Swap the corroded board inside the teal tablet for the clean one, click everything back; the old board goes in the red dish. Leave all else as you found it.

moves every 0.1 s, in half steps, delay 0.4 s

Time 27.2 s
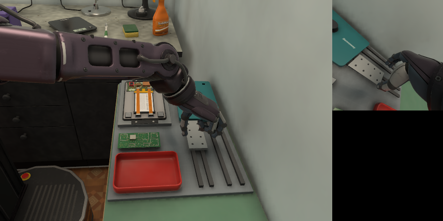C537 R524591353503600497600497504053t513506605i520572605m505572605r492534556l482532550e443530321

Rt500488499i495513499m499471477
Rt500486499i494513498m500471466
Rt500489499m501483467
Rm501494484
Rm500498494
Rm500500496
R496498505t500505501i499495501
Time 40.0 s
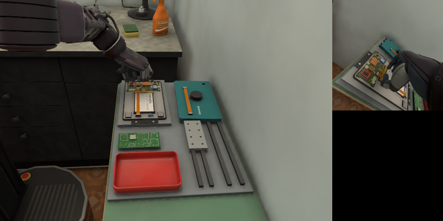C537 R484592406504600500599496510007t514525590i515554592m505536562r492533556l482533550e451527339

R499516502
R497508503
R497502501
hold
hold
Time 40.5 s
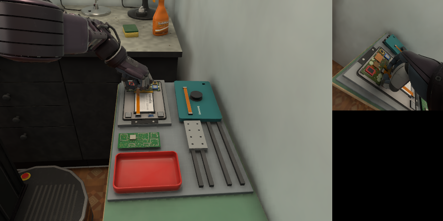C537 R484600406503600500599497510007t514525590i515554592m505536562r492533556l482533550e452531340

Rt500504500i500495500
hold
Ri500495500
Rt500502500i501495500
Rt500502500i501495500
Rt500502500i500499500
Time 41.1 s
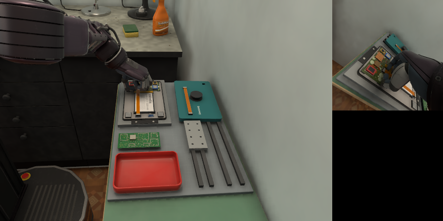C537 R484600406503600500599497510004t514527590i515551592m505536562r492533556l482533550e452532340

Rt500503500
Rt500501499i500497498
Rt501502498i501494497m500500498r500500498l500500498
Rm500500497
Rt501503499r500500497l500500498
Rm500500497l500500498
Rr500500498
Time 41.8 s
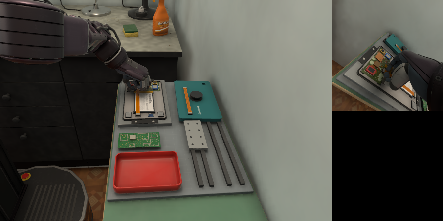C537 R484600406503600500599497510000t514531590i515548592m505536562r492533556l482533550e452532340

R497500503t500503498m500500497r500500498l500500498
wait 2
R497498501m500501499r499501499l500501499
hold
R497494501
R497492501
R497490501r500501499
R497488501
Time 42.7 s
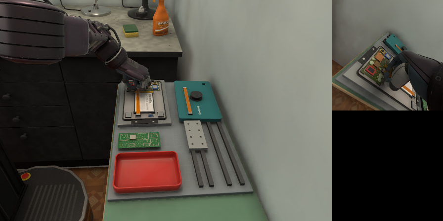C537 R484600406503600500599497510000t514530590i516546592m506537556r492534550l482534545e452532340

R496492501
R497494501t501505498
hold
hold
hold
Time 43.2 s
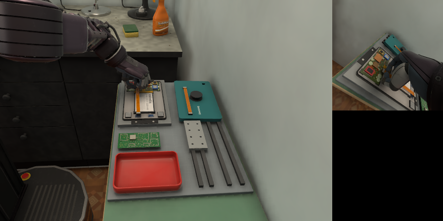C537 R484599406503600500599497510000t514530590i516546592m506538556r492535549l482534545e452531340

R502484505
R514474509e500478506
R542478519500502500500e503480520
R571490527
R590496534500504500500
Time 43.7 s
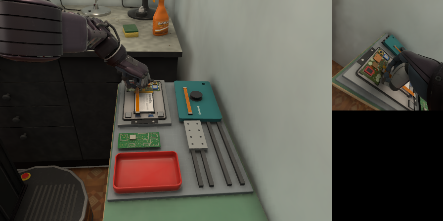C537 R484598406503600500599497510000t515530590i516546592m506538556r492535549l482534545e452531340

R593500537
R591500536501504498500
R582500533e508518562
R560504523e507516553
R531512513499502497500
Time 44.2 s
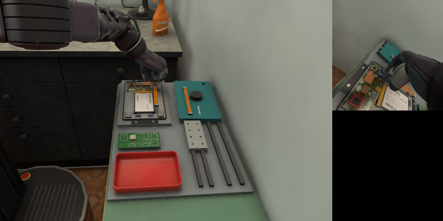C537 R499594411503600500600497508000t515530590i516546592m506538556r492535549l482534545e453529346

R511512506
R503506503
R501502503
hold
hold
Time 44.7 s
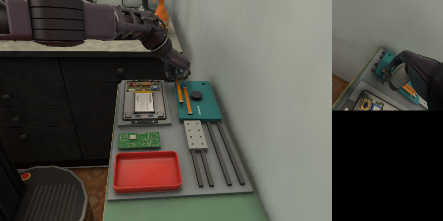C537 R515596417503600500600497505000t515530590i516546592m506538556r492535549l482534545e455533360

hold
R497498501
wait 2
R498504499499500502500
R498510499499500504500
R497514501499500504500
R497512501
hold
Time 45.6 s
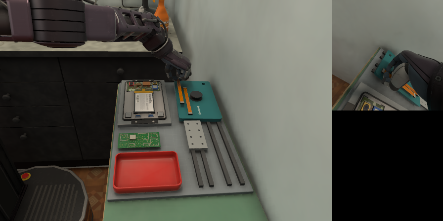C537 R515597417503600500600497505000t515530590i516546592m506538556r492535549l482534545e455534361

R497502501
R497500501
hold
hold
hold
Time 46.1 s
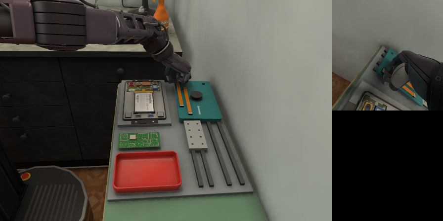C537 R515599417501600499600499505000t515530590i516546592m506538556r492535549l482534545e455536361

hold
R497502501
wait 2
Rt501504499
Rt500501499i500500499m500499502r500500502l500500501
Rt500497500i499505500m500499504r500500503l500500503
Rt500495500i499507500m500501504r500499503
Rt500495501i499508501m500501503r500500502l500500503
Ri499504500m500500502r500500502
Ri500501500m500499503
Rr500500502
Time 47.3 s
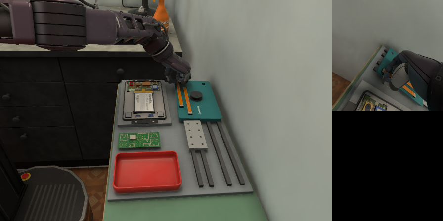C537 R515600417501600499600499505000t514530589i516547591m506537557r492535551l482534546e455536361

Rl500499501
hold
Rr500499501
Rl501500500
hold
R499498502l501500500
R499482502
R497464501
R497454501
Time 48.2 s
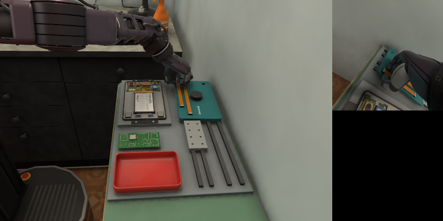C537 R515600417501600499600499505007t514525590i515553592m506537563r492534556l482533550e455536361

R497456501
R497472501
hold
hold
hold
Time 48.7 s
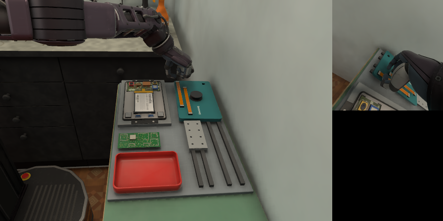C537 R515593417501600499600499505007t514525590i515553592m506537563r492534556l482533550e455533360

Ri500501501
Rt500495506i499507508m499500508
Rt500483513i500520513m498508525
Rt501474513i502530511m499531539
Rt500470507i505525505m500551533
Rt498480501i505513500
Ri504506499m502526503
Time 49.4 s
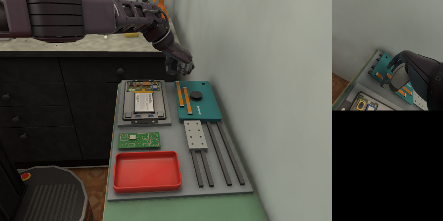C537 R515591417501600499600499505009t514524592i514555594m505536564r492534556l482533550e455531360

Rm501509499
hold
R493498495t500508501i500493501m500490500
R482496485m500489500e498484480
R466496471t500508501i500493501m500495500
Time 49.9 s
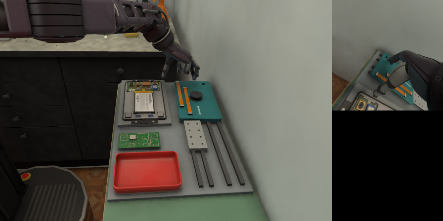C537 R515591417501600499600499505080t513490604i520588605m505588606r492534556l482533550e455532360

R449496457501498503500t499504500i500496500m500497500
R439494443501496503500t499503501i500499500
R431494436t500501500i500498500
R429494435500496500500t500504500i500499500
R430496440499496502500t500508500i500497500m500497499r500500498l500500498
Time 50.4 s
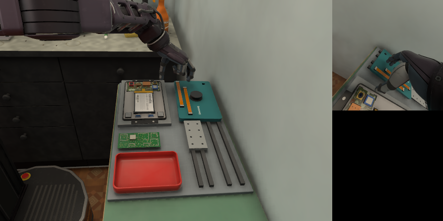C537 R511591413501600499600499505069t513499605i520581606m505580605r492534556l482533550e454529356

R442496448t500499500i500501500m500499500r500501500l500499500e474490434
R458498464499498502500i500500499m500501500r500501500e480488455
R475498481r500500501l500500501
R486498491m500501500l500500501
hold
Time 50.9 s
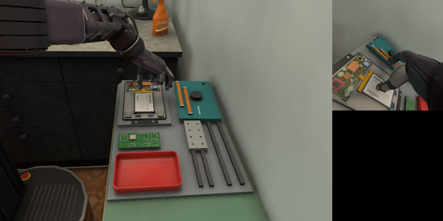C537 R494589397501600500600499509060t513505605i520578606m505577605r492534555l482533549e450526335

Ri500500501
R497500501
hold
hold
hold
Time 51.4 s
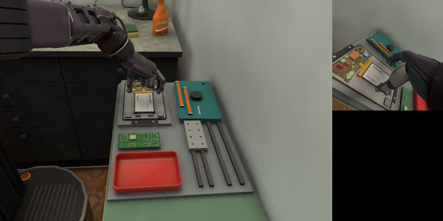C537 R490589393500600500600500509065t513500605i520578605m505578605r492534556l482533550e447524328

R499510504
R499522504
R499530504
R497530503
R497526501
R497518501
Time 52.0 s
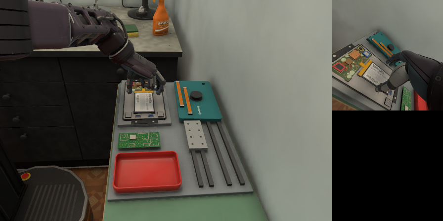C537 R490591393500600500600500509065t513500605i520578606m505578605r492534556l482533550e447525328

R499510502
hold
hold
hold
Rt500503500i500497500m500495500
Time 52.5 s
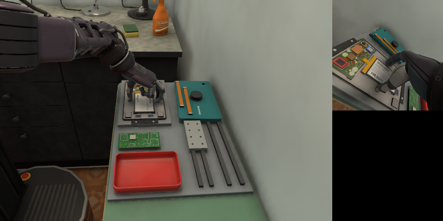C537 R490597393500600500600500509065t513500605i520578606m505578605r492534556l482533550e448529329

hold
Ri500497500m500495500
Rt500502500i500497500m500495500
Rt500502500i500497500m500495500
Ri500497500m500495500
Rt500502500i500496500m500499500
Rt500502500
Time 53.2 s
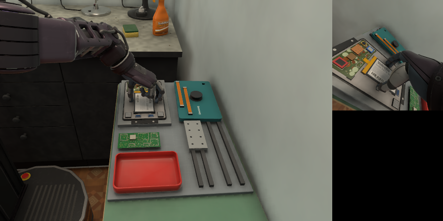C537 R490597393500600500600500509059t513503605i520575606m505574605r492534556l482533550e448530329

Ri500496500m500501500
Rt500498500i500501500m500499500
Rt500506500i500497500m500495499r500500499l500500499
Rr500500498
Rl500501498
Rt500506500i500496500m500496500r500500498
Rm500496500
hold
Rm500496499
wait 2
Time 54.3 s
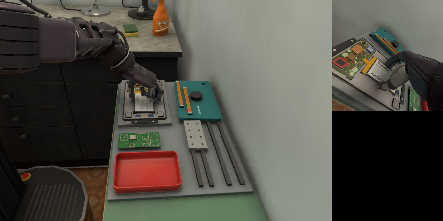C537 R490597393500600500600500509050t513507605i520569606m505569605r492534553l482533548e448530329

Rt501506500i500496500m500496500
Ri500496499
Rt500506499m500496500
Rt500507499i499496499m500495499
R497502501t500507499l501500499
Rt501506500i500497500m500494499r500501499
Rt501507500i500497500
R497506501t501508499i500496500m500493499
Rt501509499r500500499l500500499
Rt501511499i500495500m500492499
Rt501512498m500491498
Rt501513498i499494499r500500499
Rt501515498m499490498
hold
Rt501517497i499492499m500489497r500501499l500500499
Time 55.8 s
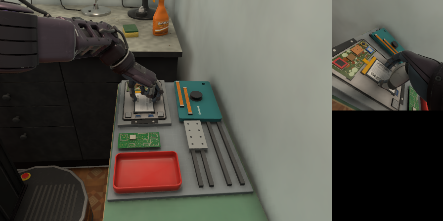C537 R490597393500600500600500509041t513512604i520565605m506567605r492534551l482534546e448530329

Rt502518497
Rt502520497i500491499m500488497
Rt502521496m500487497l500501499
Rt502522495i499490498r500500499
Rt502523495i499489498m499486496
Rt502524494
Rt502526494i499488498m500485496
hold
Rt503528493i499487498m500484495r499501499l500500499
Rt503529492i499486497m499483495
hold
R497504501t503531491i499485497m499482494r500500499
R496500501t503532490
R496498501t503533490i499484497m500481494
R497496501t503534489i499483496l500501499
R497494501
R497492501
hold
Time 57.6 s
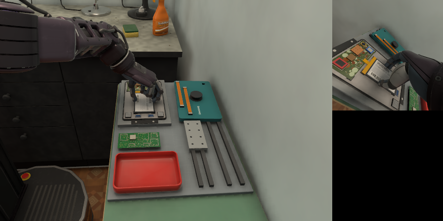C537 R490597393500600500600500509041t512513605i519565605m505567605r491536548l482535544e448530329

R495492502
R497498501
R499498502
hold
hold
hold
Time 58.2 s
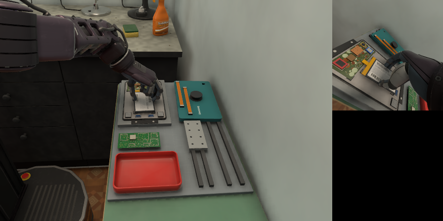C537 R490596393500600500600500509040t511512605i520564605m506567606r491536548l481535543e448529329

R498482499501500498500
R503468492
R518470466e484480473
R536484439e477484462
R549494420
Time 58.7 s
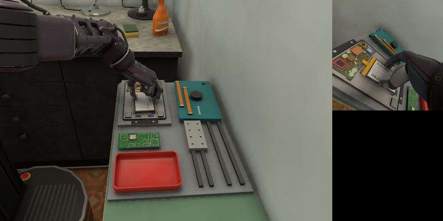C537 R490596393500600500600500509040t511512605i520564605m506567606r491536548l481535543e448529329

R554498413
R552498412498500499500
R551498414
R551498414
R551498414e486502480
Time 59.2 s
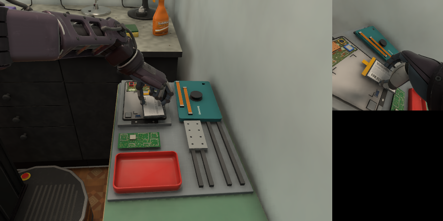C537 R498591380500600501600499509040t510512605i520564605m506567606r491536548l481535543e443526322

R552498412
R552498412
R552500412
R551498414
R549500420
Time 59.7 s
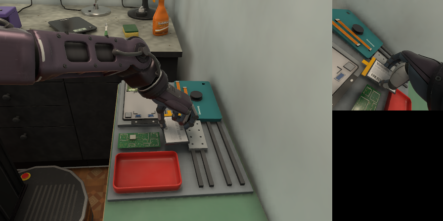C537 R512591358500600500600500510040t510512605i520564605m506567606r491536548l481535543e438528314

R542508430
R527516454
R512522477
R504516495
R499508502
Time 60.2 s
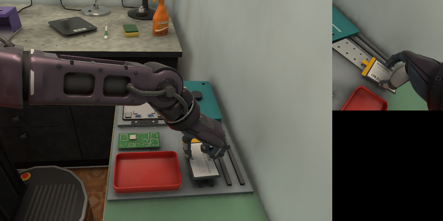C537 R524591338500600500600500509040t510512605i520564605m506567606r491536548l481535543e439532314

R497502503
hold
hold
hold
hold
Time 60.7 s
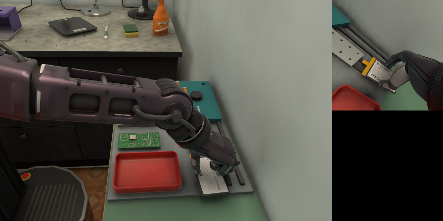C537 R528596331501600500600499509040t510512605i520564605m506567606r491536548l481535543e440536316

hold
hold
R497496501
hold
R497496503
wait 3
R497502501498506499500
R497506501499510497500
R499510502e502496501
R497512501501504498500
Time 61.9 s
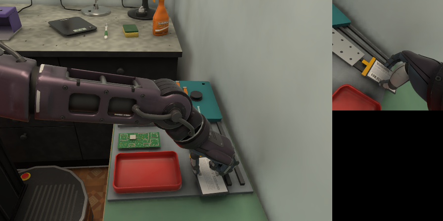C537 R528596331501600500600499509040t510512605i520564605m506567606r491536548l481535543e440536316

R497508501
R497504503
hold
hold
hold
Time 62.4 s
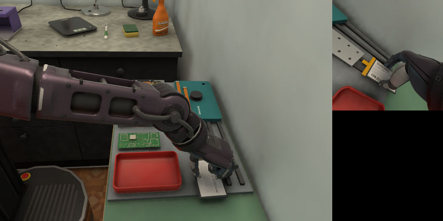C537 R528598331502600500600498504040t510512605i520564605m506567606r491536548l481535543e441536316

R497500501t505530491i498487497m499483494l500499500
Rt503515498i499498500m499494498r500499502l501499503
R497498501t503495501i499510501m499507500r500499506l501498505
Rt502488500i500514500m499511500r500499504l501498506
R499498502t502485499i500515499m499512499
R499498502t502485498i500508499m500507499r500500502
Rt501490499i500502500m500502500l500500501
Rl500500501
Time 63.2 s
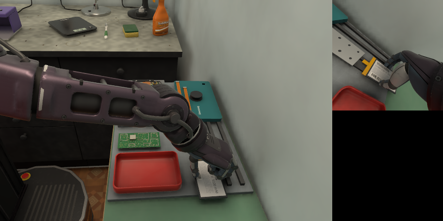C537 R528598331502600500600498504041t511514605i520566606m506568605r491535550l482534545e441536316

Rt500501500r500500501
R497490501t500504500i500499500
R497474501t500505501r500500501
R497464501r500499501
R497462503
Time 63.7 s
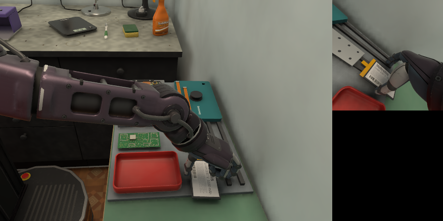C537 R528598331502600500600498504071t513495604i520579605m505579605r492535554l482533550e441536316

R497472503
R499482502
Rt499500500
hold
hold
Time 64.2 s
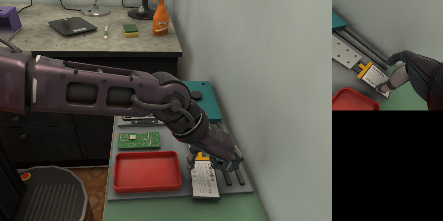C537 R528592331502600500600498504065t513500605i520578605m505579605r492534555l482533550e440533315

hold
Rt500499500i499502500m500495499
Rt500496500i497506500m499478492
Rt500492499i494509499m499465478
Rt500491498i494508498m500466466
Rm501480467
R497498503t500496499
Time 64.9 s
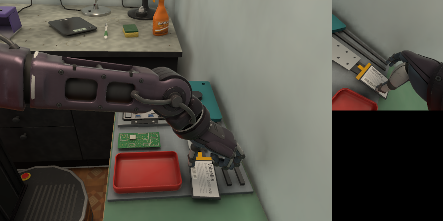C537 R528591331502600500600498504065t512500605i519579605m505575605r492534555l482533550e440532315

hold
Rm500500497
R497498503t501505501i500496501
R492498518t500511499i499487496
R484498539t500515493i500482488
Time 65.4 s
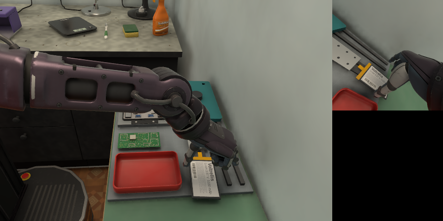C537 R528591331502600500600498504060t512490603i513588604m505537566r492534555l482533550e440532315

R473498565t500514487i500486487e501478503
R466498586500498500500t500510488i501490491
R459498600499498502500t500511493i501490498
R457498606499498502500t501511497i502489500
R457500606499498502500t502511499i501495500
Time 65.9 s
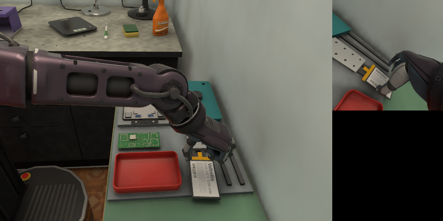C537 R526591336502600500600498504038t513503600i513571596m505537563r492534555l482533550e439532315

R459498606t501505500
R459498604501498503500t500501499i500496498m500500499r500500499l500500499e520488534
R459498606t499496500i500498500r500501500l501500500e523488542
R457498606501496503500t500501500r500500501e525488549
R457500606t500503500i500497500r500500501
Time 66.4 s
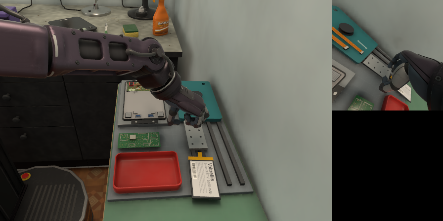C537 R516591360501600499600499506016t514519590i514559591m505537563r492534555l482533550e441527318

R457500606t501512496i502489495m500500498r500500498l500500498
R459500606500498500500t500502500i500498500m500500501r500500499l499500500
R460500603499498502500t500499501i499503502m500500501r500500501e523496567
R462498597t500496502r500500501l500500501e520492571
R470502572500498500500
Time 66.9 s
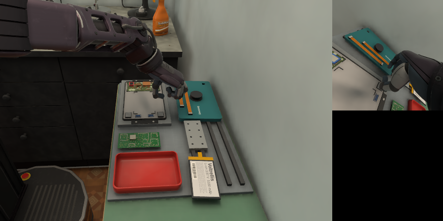C537 R506591387500600500600500508012t514521590i514556591m505537562r492534556l483533550e447524329

R480508544500498500500
R492508518
R495504509
R497502503
hold
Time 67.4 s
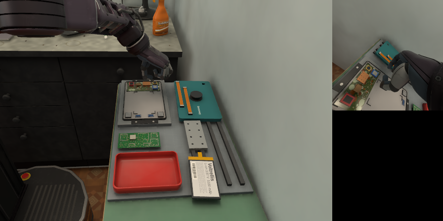C537 R497591409499600499600501509012t514522590i514556592m505537562r492534555l482533550e452524345

hold
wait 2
R499510502
R499522504
R499530504
R499530504
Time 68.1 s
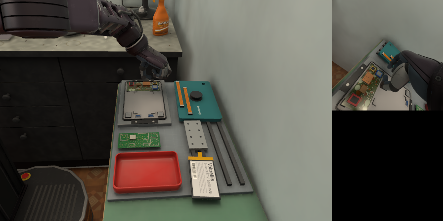C537 R497592410499600499600501510012t514522590i514556592m505537562r492534555l482533550e453525347

R499524502
R499516502503500499500
R497508501
R497504501500500500500
hold
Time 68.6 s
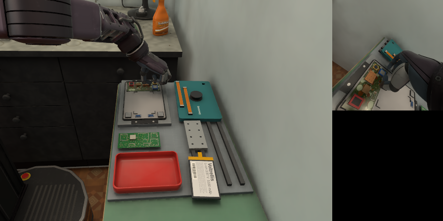C537 R497598410499600499600501510012t514522590i514556592m505537562r492534555l482533550e453529348

hold
hold
Rt501505500i501494500
hold
Rt500504500i501494500
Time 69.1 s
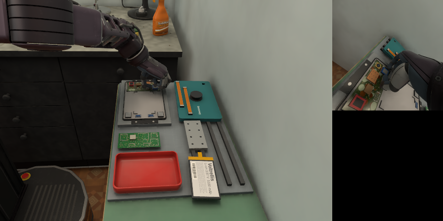C537 R497600410499600500600501510012t514522590i514556592m505537562r492534555l482533550e454530348

Rt500502500i501494500
Rt499497500i500496500
Rt500502498i501495497m500500499r500500499
Rm500500498l500500499
Rt501505498i501495497r500500498l500501498
Ri501494497m500500498
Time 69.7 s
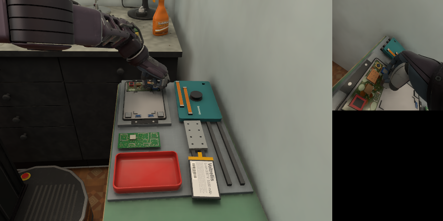C537 R497600410499600500600501510005t515526591i515550593m505537562r492534555l482533550e454530348

Rt501505498i501493496m500500498r500500498
Rt501506498i501492496r500501498l501500499
R497500503i501491496l501500499
R497502503t501507497m500500499l500500499
R497504501t501508497i502490495r500500499l500500499
hold
Rt501510496i502489494m500500499r500500499l500500499
hold
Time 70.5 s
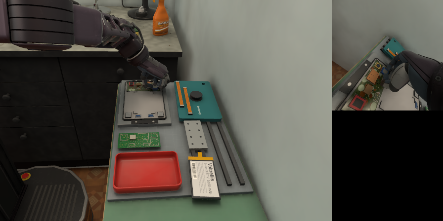C537 R497600410499600500600501510005t514525590i515550592m505537559r492535552l482533547e454530348

Rt502511495i503488493m500500498r500501499
hold
Rt502512494i503486492l500501499
hold
Rt502514493i503485491m500500499r500500499
hold
Rt502515493i503484490r500500499l501500499
R497500503
R497496503t502516492i503483489m500501499r500500499l500500499
R497494503
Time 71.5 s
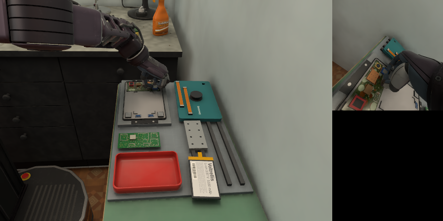C537 R497600410499600500600501510005t515526590i516550592m505537555r492535550l482534545e454530348

R497492503t502517490i503482487r499501499
R497490503
R497490501t502519489m500500499r500501499l500501499
R497496501
hold
hold
